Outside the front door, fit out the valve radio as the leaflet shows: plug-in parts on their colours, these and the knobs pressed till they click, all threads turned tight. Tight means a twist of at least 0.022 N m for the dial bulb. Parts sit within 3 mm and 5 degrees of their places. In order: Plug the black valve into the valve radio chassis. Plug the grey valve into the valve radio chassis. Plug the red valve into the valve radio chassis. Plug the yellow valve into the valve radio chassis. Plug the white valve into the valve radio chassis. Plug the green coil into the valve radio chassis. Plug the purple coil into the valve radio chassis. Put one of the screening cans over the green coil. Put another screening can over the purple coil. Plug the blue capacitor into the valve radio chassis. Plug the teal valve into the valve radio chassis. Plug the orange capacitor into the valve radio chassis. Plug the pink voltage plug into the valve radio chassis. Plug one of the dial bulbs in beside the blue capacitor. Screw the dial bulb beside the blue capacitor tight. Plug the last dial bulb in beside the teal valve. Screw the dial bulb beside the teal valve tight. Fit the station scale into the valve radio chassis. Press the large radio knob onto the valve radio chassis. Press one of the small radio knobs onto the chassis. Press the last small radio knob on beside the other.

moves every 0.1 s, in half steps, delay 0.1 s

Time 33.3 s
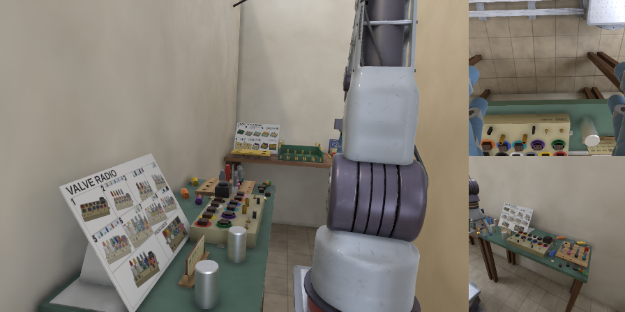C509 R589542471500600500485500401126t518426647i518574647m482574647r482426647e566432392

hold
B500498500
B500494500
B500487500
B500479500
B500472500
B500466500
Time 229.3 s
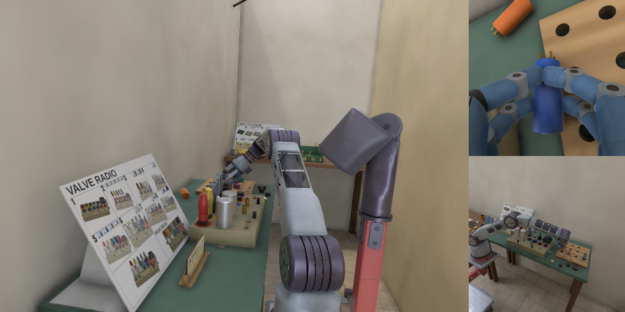C509 R484591590431572495529534589003t518488642i518506641m482522646r482479646e538534500

R377488449t500504499i500496498m500481494r500518494
R390490430t500517493i500478489m500469486r500530486
R406490412t500516493i500478489r500530486
R429494396i500486493
R453502390t500500501i500499501m500478491r500522491
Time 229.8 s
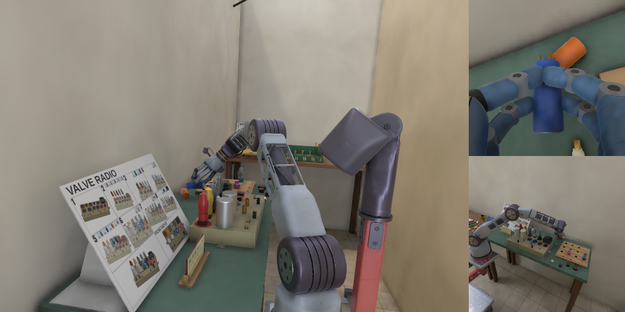C509 R456588573431572496530534589000t518492641i518503638m482522646r482480646e526519486

R473522400t500493503i500508505m500487496r500512496
R485546425t500487505i500518507m500498500r500502500
R490562456t500491502i500513504m500494498r500506498
R497558479t500504498i500496497m500481493r500519493
R499542494t500517492i500478488m500470486r500530485
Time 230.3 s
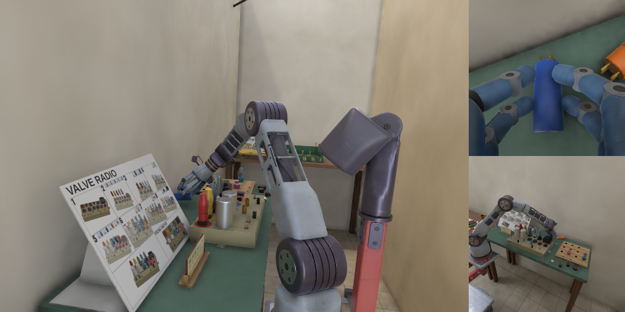C509 R450598553430572496530534589019t518481645i518516644m482523646r482479646e524512477

R500520500i500478489m500470486
Rt500509496i500487494r500529486
Rt500500501i500499501m500478492r500522492
Rt500493503i500509504m500488496r500512496
Rt500489504i500515506m500495499r500505499
Rt500489503i500516505m500497499r500503499
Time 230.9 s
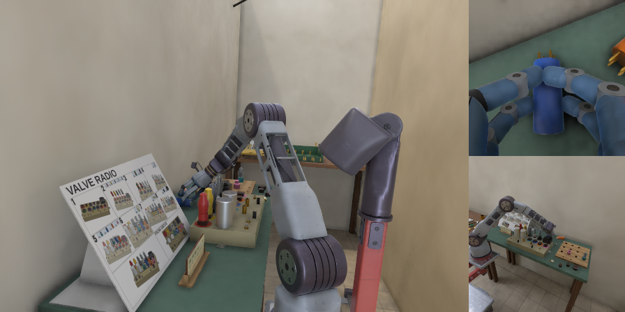C509 R450601553430572496529534589002t518488643i518506641m482522646r482479646e524513478

R500502500t500489502i500516504m500502500r500498500
R500500500t500489502i500514503m500506501r500493501
Rt500491502i500511502m500507501r500493501
Rt500495501i500506501m500506501r500493501
Rr500497500
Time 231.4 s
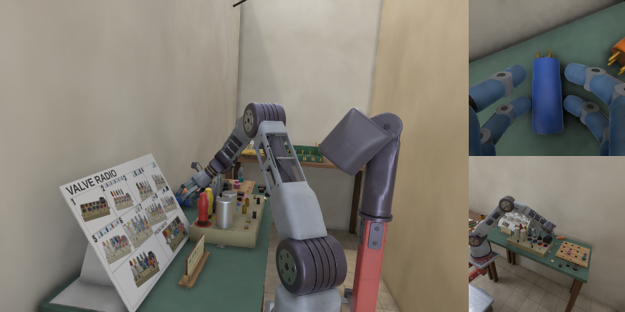C509 R450601553431572495529534589041t518471647i518528647m482528646r482472647e524513478

hold
hold
hold
hold
R500486500
R500470500
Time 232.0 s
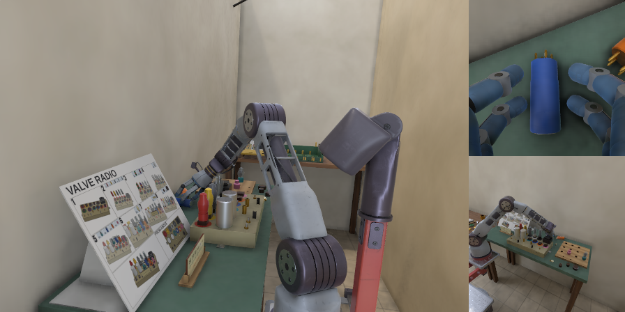C509 R450601553431572495529534589042t518470647i518529647m482529647r482470647e524513478

R500458500
R500456500
R500468500
R500486500
hold
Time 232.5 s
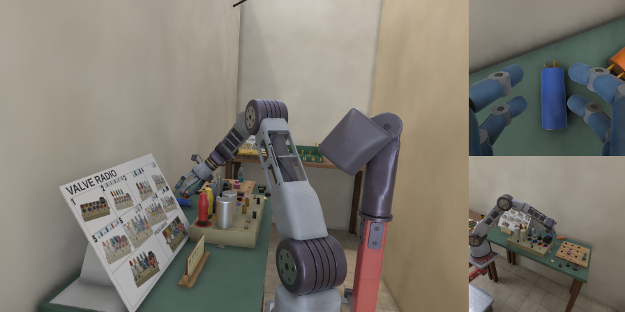C509 R450592553431572496530534589042t518470647i518529647m482530647r482470647e525510475

hold
R500498500508490498500i500501500
R500494500516480497500
R498490501528466494500
R498488501536454492500
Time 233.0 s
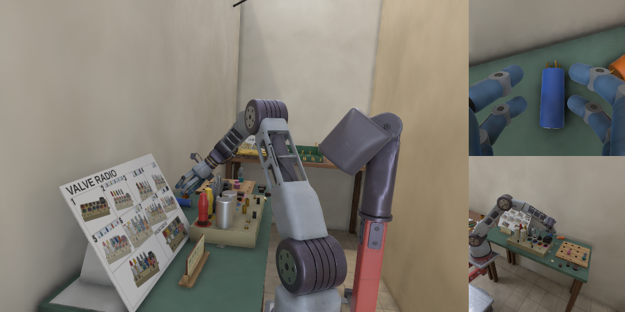C509 R450591553433574495518523596043t518470647i518530647m482530647r482470647e525510475

R497488499540446490500
R500488500542442491500
R500488500542440491500
R502490499540440492500
R499490498538440491500
